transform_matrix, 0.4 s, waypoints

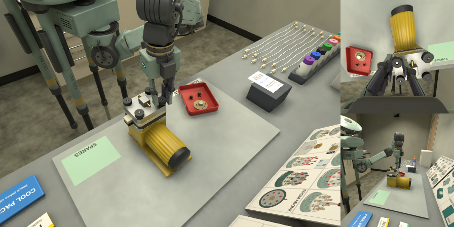R 620 -143 182, 0 0 -100, -41 -91 0, 23. Base. Camera 879 -473 574, -38 56 -74, 81 58 2
matrix: 0.913 -0.407 0.003 0.620 -0.407 -0.913 0.004 -0.143 0.001 -0.005 -1.000 0.182; gripper: 0.023
base: 0.000 0.000 0.000

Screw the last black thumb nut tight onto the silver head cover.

matrix: 0.852 -0.523 0.000 0.619 -0.523 -0.852 0.002 -0.142 -0.001 -0.001 -1.000 0.181; gripper: 0.038
